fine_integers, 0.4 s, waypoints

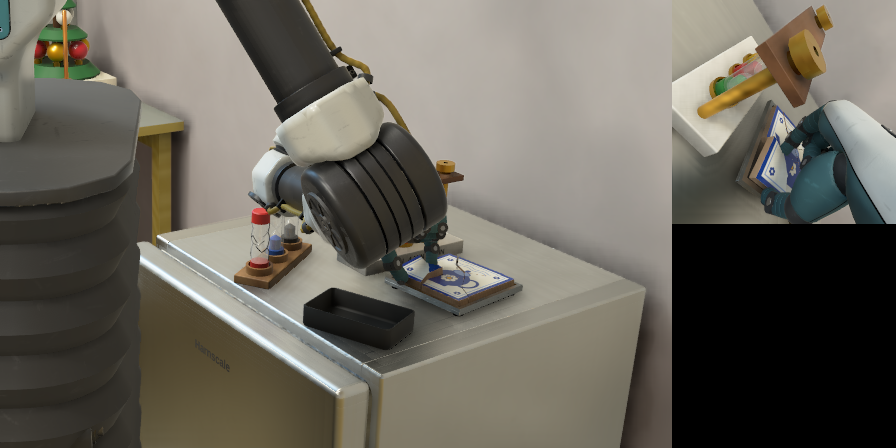R 250 -483 763, -17 -31 -94, 59 -79 16, 24, tips 15 20 124, 15 72 125, 6 45 66, -10 42 59, -22 41 54. Base. Camera -928 -201 1251, 93 -14 -34, -13 -99 5
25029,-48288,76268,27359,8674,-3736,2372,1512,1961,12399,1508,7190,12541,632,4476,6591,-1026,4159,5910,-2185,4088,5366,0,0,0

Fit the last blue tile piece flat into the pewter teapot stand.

25039,-48281,76188,27264,8560,-3752,800,1511,2712,12298,1560,6604,12448,634,4475,6542,-1045,4207,5852,-2084,4088,5293,-12,33,0
